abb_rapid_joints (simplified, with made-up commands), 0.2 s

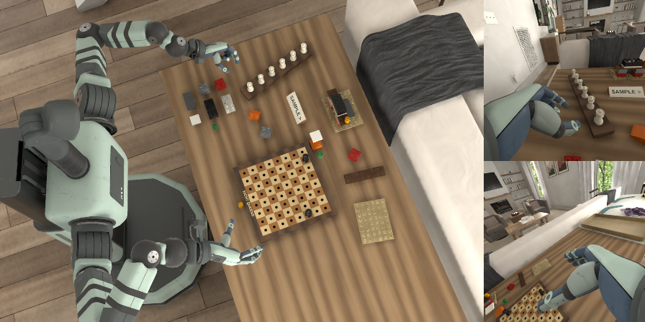R joints 155 61 62 135 67 11 56, 479 -204 344, 55 65 -52, 67 -72 -19, 81, tips 13 -10 103, 18 89 104, 3 90 105, -11 90 102. L joints 141 115 44 124 47 27 -33, 447 410 97, 47 -46 -75, -70 -72 0, 18, tips 13 -18 104, 13 -60 105, 5 -37 62, -9 -34 55. Torso joints 587. Base. Camera 595 -526 1868, -7 32 -94, 99 -5 -9
T_ROB_R: MoveAbsJ [155.2,61.0,61.9,135.2,67.1,11.1,56.0], v10, fine, tool0;
T_ROB_R: g_MoveTo 80.6;
T_ROB_R: Set_thumb [12.5,-10.3,103.3];
T_ROB_R: Set_index [17.8,89.0,104.3];
T_ROB_R: Set_middle [3.3,89.6,105.3];
T_ROB_R: Set_ring [-10.6,89.9,102.2];
T_ROB_L: MoveAbsJ [140.8,115.4,43.9,124.1,46.9,27.4,-33.1], v10, fine, tool0;
T_ROB_L: g_MoveTo 17.7;
T_ROB_L: Set_thumb [12.9,-18.2,104.4];
T_ROB_L: Set_index [12.8,-60.3,105.4];
T_ROB_L: Set_middle [5.3,-36.7,62.5];
T_ROB_L: Set_ring [-8.8,-33.7,55.4];
Set_torso [587.1];
Set_base [0.0,0.0,0.0];

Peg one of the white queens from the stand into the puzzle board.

T_ROB_R: MoveAbsJ [155.1,61.0,61.8,135.3,67.0,11.3,56.0], v10, fine, tool0;
T_ROB_L: MoveAbsJ [142.8,115.0,40.6,123.8,45.7,28.6,-33.4], v80, fine, tool0;
T_ROB_L: g_MoveTo 18.0;
T_ROB_L: Set_thumb [13.1,-18.4,104.4];
T_ROB_L: Set_index [13.0,-60.3,105.4];
T_ROB_L: Set_middle [5.3,-37.0,62.9];
T_ROB_L: Set_ring [-8.8,-33.7,55.3];
Set_torso [588.3];
Set_base [-0.3,0.2,0.0];
